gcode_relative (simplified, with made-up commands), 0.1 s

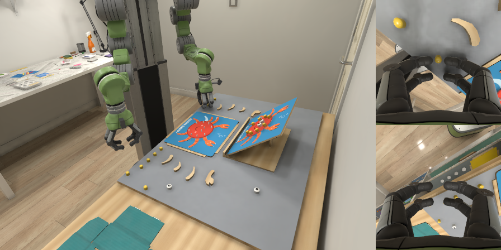R 419 -394 74, 0 0 -100, 16 99 0, 19, tips 18 -17 130, 18 17 130, -18 17 131, -18 -18 131. L 309 106 15, -1 0 -100, 90 -43 0, 19, tips 18 17 131, 18 -18 131, -18 -18 131, -18 18 131. Base. Camera 1124 -624 580, -68 51 -53, 63 78 -6

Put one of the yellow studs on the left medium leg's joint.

T2 G91 G1 X-0.4 Y-0.4 Z-1.3 A0.0 B0.0 C0.0 S19.5
